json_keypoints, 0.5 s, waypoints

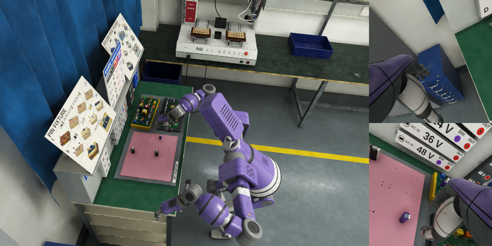R 534 -264 92, 0 0 -100, 96 -29 0, 22, tips 15 21 124, 15 72 126, 7 44 74, -10 40 66. L 420 380 197, 0 0 -100, -97 -26 0, 96, tips 15 12 123, 21 -106 124, 4 -106 125, -13 -107 122. Base. Camera 373 950 1480, 1 -68 -73, -100 -7 6
{"right": {"points": [533.7, -263.8, 211.8, 513.5, -258.0, 91.8, 553.5, -270.2, 91.8], "thumb": [14.7, 21.3, 124.2], "index": [15.3, 72.2, 125.7], "middle": [6.6, 44.0, 73.9], "ring": [-9.9, 40.0, 65.6]}, "left": {"points": [419.8, 380.5, 316.7, 364.1, 365.3, 196.6, 476.1, 395.3, 196.8], "thumb": [15.0, 12.0, 123.1], "index": [21.1, -105.7, 124.2], "middle": [4.0, -106.2, 125.3], "ring": [-12.6, -106.9, 121.5]}, "base": [0.0, 0.0, 0.000]}

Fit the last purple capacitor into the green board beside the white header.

{"right": {"points": [537.6, -249.4, 192.8, 517.6, -243.5, 72.8, 557.4, -255.7, 72.8], "thumb": [14.8, 21.6, 124.2], "index": [14.4, 71.8, 125.7], "middle": [6.5, 43.9, 74.0], "ring": [-9.9, 40.1, 65.4]}, "left": {"points": [419.7, 380.5, 316.8, 363.9, 365.1, 196.7, 476.0, 395.1, 196.9]}, "base": [0.0, -0.2, 0.000]}
